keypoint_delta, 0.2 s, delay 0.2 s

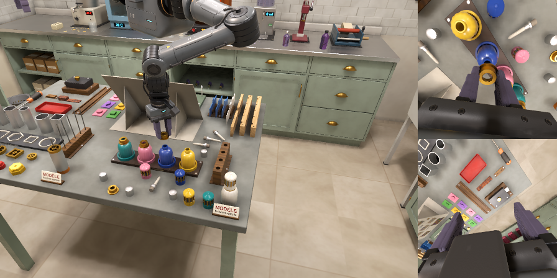R -856 258 1383, 0 100 0, -69 0 72, 94. L -171 592 849, 0 100 -1, -85 -1 -52, 30. Base. Camera 751, 0 59 81, 100 0 0

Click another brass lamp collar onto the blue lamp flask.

L499536499511500507494499497 B500500500
